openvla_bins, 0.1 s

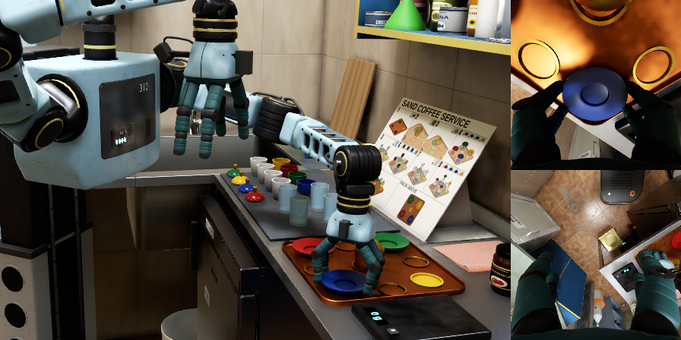R -58 -45 878, -3 96 27, 37 -24 90, 112, tips 19 -66 131, 19 66 131, -19 66 131, -19 -66 131. L 168 204 1167, -6 98 21, 88 15 -44, 79, tips 19 46 131, 19 -50 131, -19 -48 131, -19 47 131. Base. Camera 526, 3 -96 -27

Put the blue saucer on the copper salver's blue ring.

128 128 128 128 128 128 255 128 128 128 128 128 128 128 128 128 128 128 128 128 128 128 128 128 128 195 128 130 128 128 126 128 128 126 128 128 130 128 128 128 128
